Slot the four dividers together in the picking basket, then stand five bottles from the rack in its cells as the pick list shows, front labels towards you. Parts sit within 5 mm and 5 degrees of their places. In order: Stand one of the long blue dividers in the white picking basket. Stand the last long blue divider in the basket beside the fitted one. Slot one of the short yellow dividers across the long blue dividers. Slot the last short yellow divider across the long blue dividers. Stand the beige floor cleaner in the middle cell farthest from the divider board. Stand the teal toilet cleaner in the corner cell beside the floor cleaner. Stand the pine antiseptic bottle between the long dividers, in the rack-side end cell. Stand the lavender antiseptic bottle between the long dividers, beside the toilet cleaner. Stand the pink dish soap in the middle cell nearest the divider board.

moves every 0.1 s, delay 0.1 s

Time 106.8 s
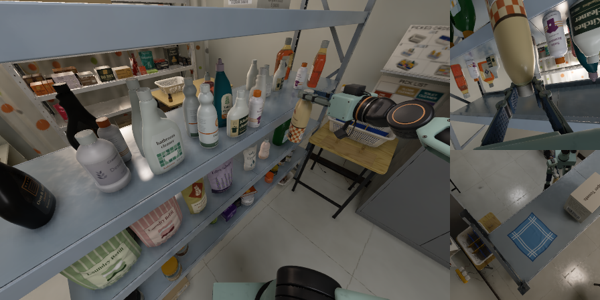C540 R570555389464515592407500463031e610550239 E500540

R485540471
R484539471499497500500
R484539471
R486536474499498500500
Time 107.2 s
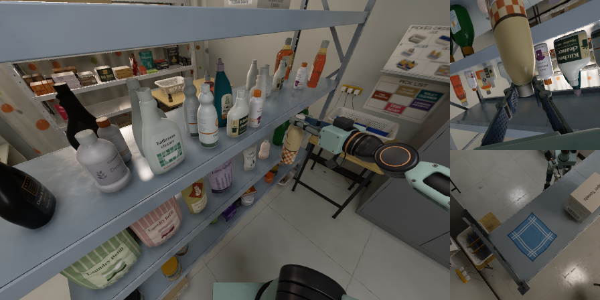C540 R563573376461515591408500460031e612560227 E500540

R490526482
R494515489
R497507494500499500500
hold
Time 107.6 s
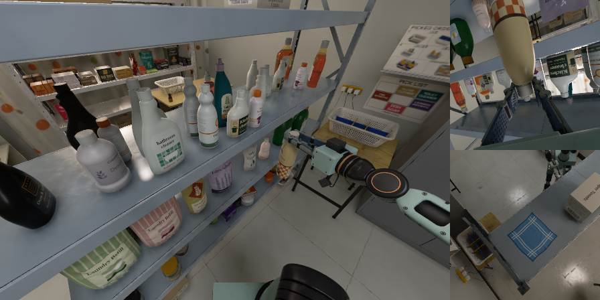C540 R559583368459515590409500459031e611568220 E500540

hold
hold
B501499499
B506497493
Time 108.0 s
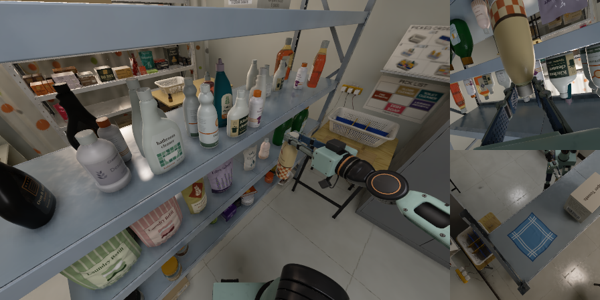C540 R560583368459515590409500459031e611568220 E500540

B515493482
B525489470
B534484458
B543479447
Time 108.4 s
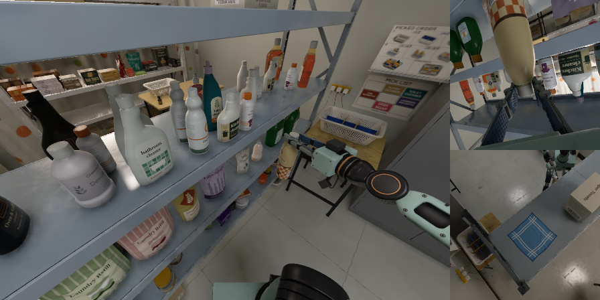C540 R560583368459515590409500459031e611568220 E500540

B549475440
B554472433
B556471429
B558470427
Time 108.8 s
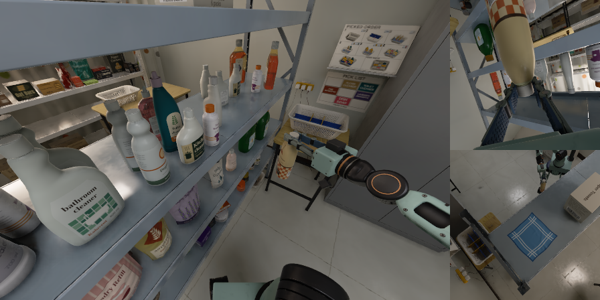C540 R560583368459515590409500459031e611568219 E500540

B557470428
B555471431
B550474437
B545478444
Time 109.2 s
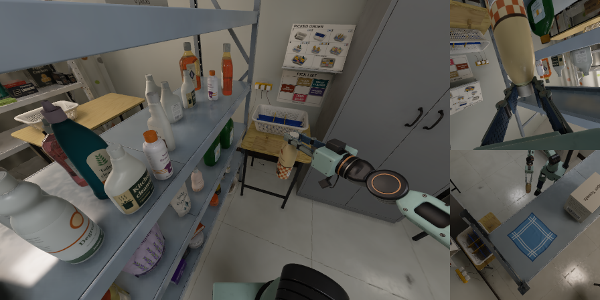C540 R560584368459515590409500459031e611568219 E500540

B537482454
B529486464
B519491476
B509496488
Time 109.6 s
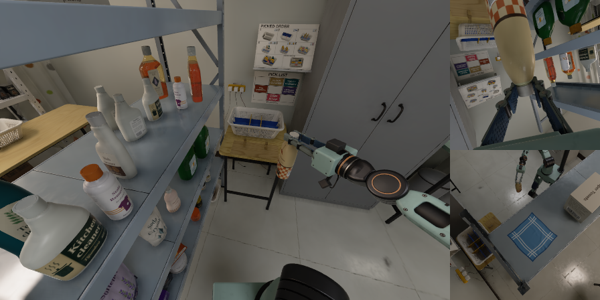C540 R559584368459515590409500458031e611569220 E500540

B506499496
B510500498
B520500495
B531499491
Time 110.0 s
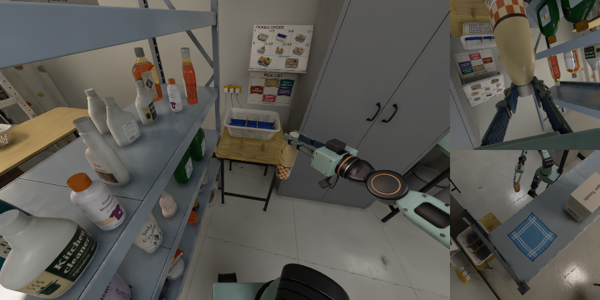C540 R560583368459515590409500459031e611568221 E500540

B540499489
B548498487
B555498485
B560498483
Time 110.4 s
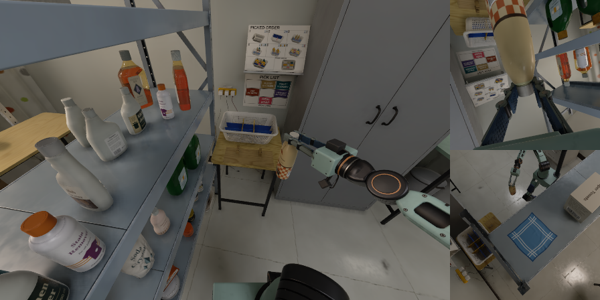C540 R560583368459515590409500459031e611568220 E500540

B564498482
B567498481
B568498481
B567498482
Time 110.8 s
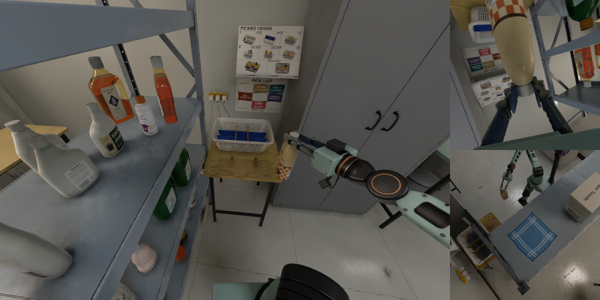C540 R559584368459515590409500459031e611568220 E500540

B567498482
B562498483
B558498483
B552498485
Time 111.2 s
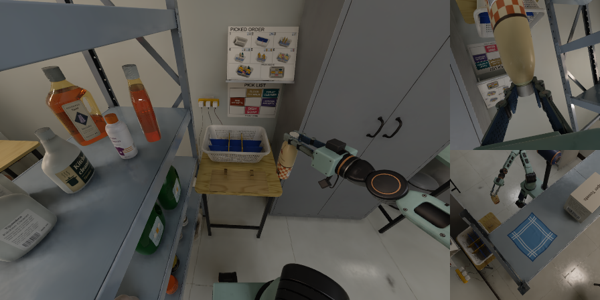C540 R559584368459515590409500459031e612568217 E500540

B546498487
B537499490
B529500492
B520500494
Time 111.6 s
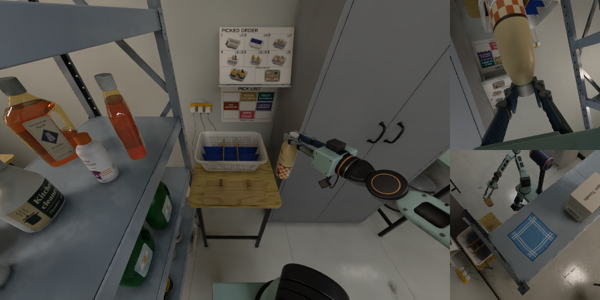C540 R559584368459515590409500459031e611568220 E500540

B510500497
hold
hold
hold
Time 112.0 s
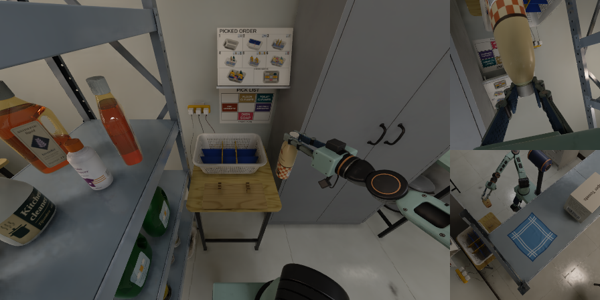C540 R560583368459515590409500459031e611568220 E500540

hold
hold
hold
R498502501500498500500
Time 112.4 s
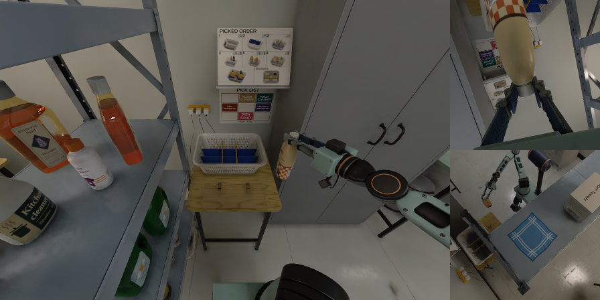C540 R559583368459515590409500459031e611568220 E500540

R495505502500496500500
R490510504500492500500
R485515506500488500500
R482519508500485501500
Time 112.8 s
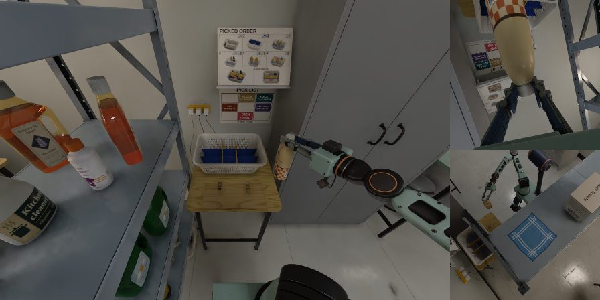C540 R556587370451515586413500450031e614574224 E500540

R479522508500483500500
R477523508500482500500
R478523509500482500500
R478523509500482500500
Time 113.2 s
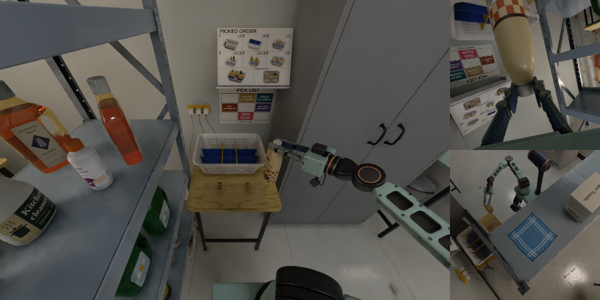C540 R547597374430515570429500429031e620595238 E500540

R478522509500483500500
R478522508500482500500
R478522508500482500500
R478523508500482500500
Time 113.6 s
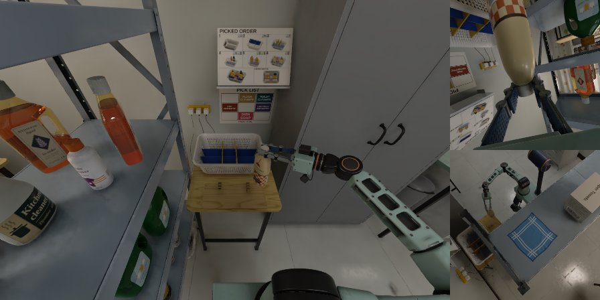C540 R538607378413515548452500413031e621609257 E500540

R478523508500483500500e493505545
R479522508500483500500e491500546
R479521508500483500500e488498549
R478523508500482499500e485495550
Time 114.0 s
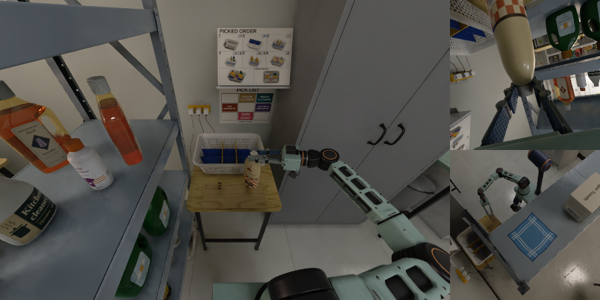C540 R527618382403514519481500402031e616613283 E500540

R479522508500482499500e480498552
R479522508500483500500e476501550
R479522508500483500500e470505551
R479522508500483500500
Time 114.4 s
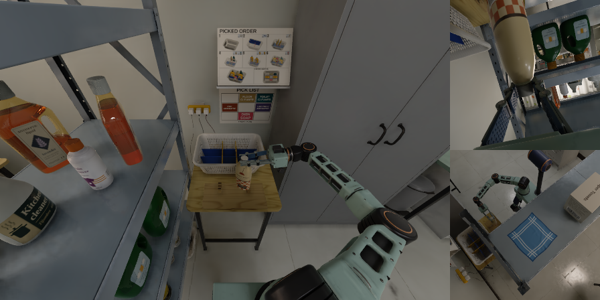C540 R519627385401514495505500400031e609613299 E500540

R479523508500483500500
R482526506500485499500
R486528504500489499500e465498536
R492532502500493500500
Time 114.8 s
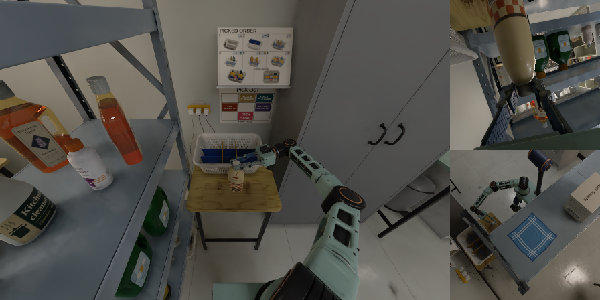C540 R511638388405515472529500404031e592615320 E500540

R497535501500497500500
R500531500e487507508
R500525500e491502506
R500515500e494503504
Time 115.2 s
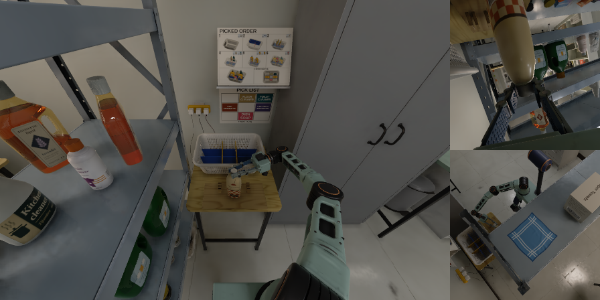C540 R509652389407514467533500406031e582618327 E500540

R500510500
R500511500
R499512500499500498534
hold
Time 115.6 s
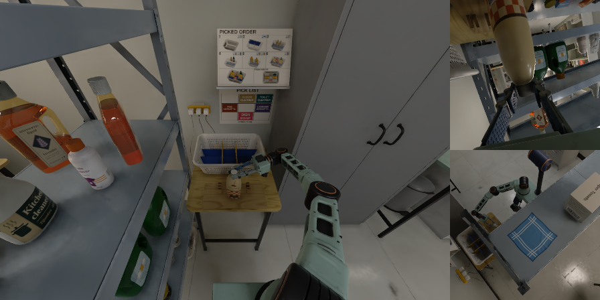C540 R509653390406513467533501406033e581619329 E500540

hold
hold
R500506501
R501499500500500499500
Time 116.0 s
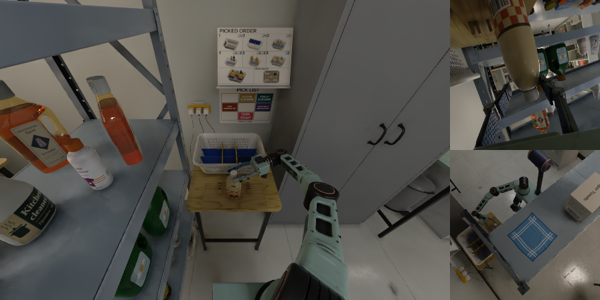C540 R509656389407514467533500406065e580619328 E500540

hold
hold
hold
hold
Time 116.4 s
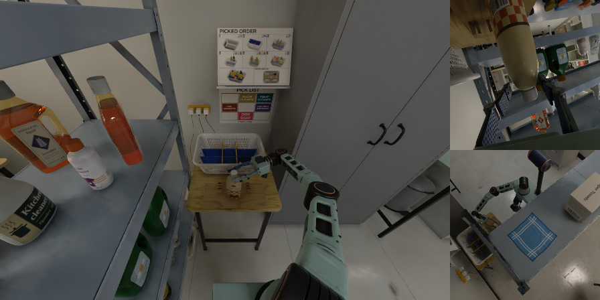C540 R510656389407515467533500406065e580619328 E500540

R500500500500502499500
R500499500500504499500
R501498499501508498500
R501497499501512497500
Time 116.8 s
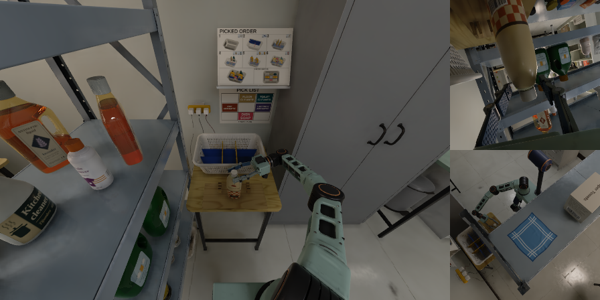C540 R510656389405516473527499404065e586618324 E500540

R502496499501515496500
R502496499501517496500
R502496499501519496500
R502496499501519496500
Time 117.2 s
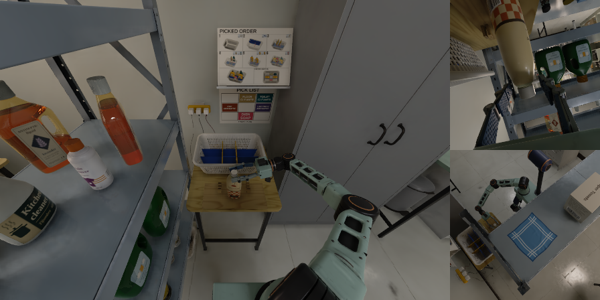C540 R510654389403522494506499400065e599616313 E500540

R501497499500518495500
R501498499499518495500
R501498499499519496500
R500499500500518497500
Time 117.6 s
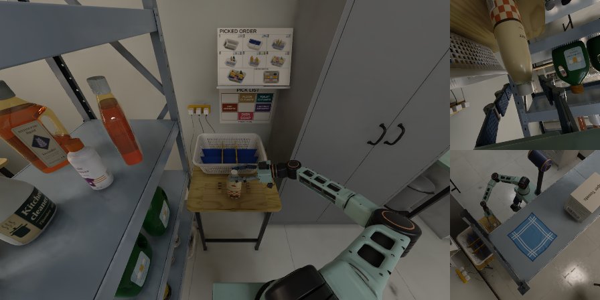C540 R510653388406529521478499402065e610612298 E500540

R500499500500518497500
R500499500499518497500
R500499500499519498500
R499499500500518499500
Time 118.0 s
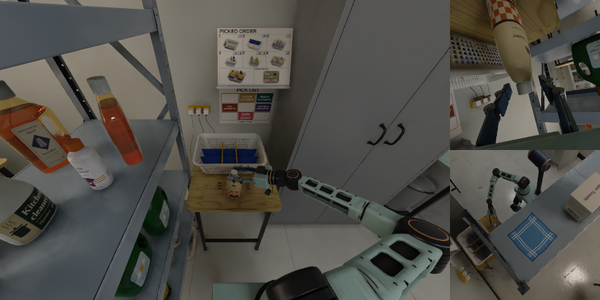C540 R510653388419533548449500414065e617603287 E500540

R499499500500518500500
R499499500500518500500
R499499500500519500500
R499499501501519500500
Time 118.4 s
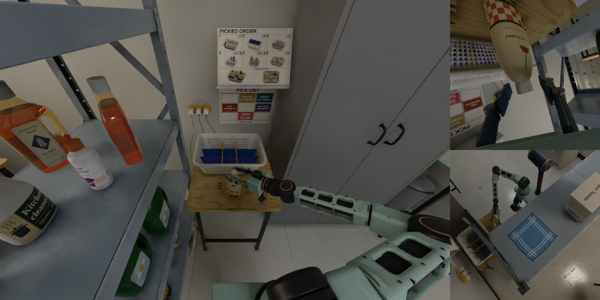C540 R510653388433534566430500429065e618597286 E500540

R499499501501519500500
R500499501500519500500
R500500500500518501500
R500500500500517500500
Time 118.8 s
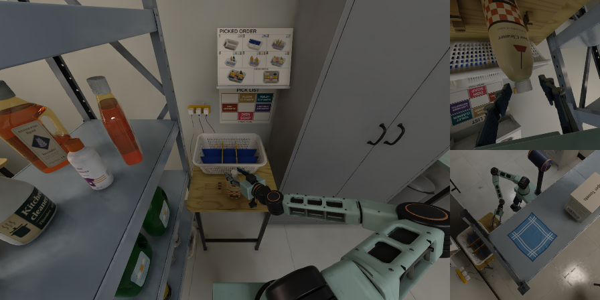C540 R510653387457533584411500454065e614596295 E500540

R500500500500513500500
R499500500500508500500e493512511
hold
hold
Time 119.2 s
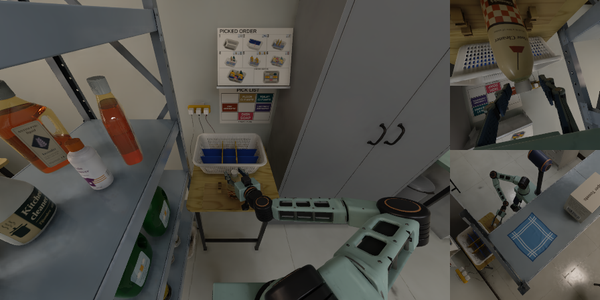C540 R510653387468534589406500466065e611599300 E500540

hold
R500500501500500500460
R500500500500500500460
R500500500500500500460
R500500500500500500460
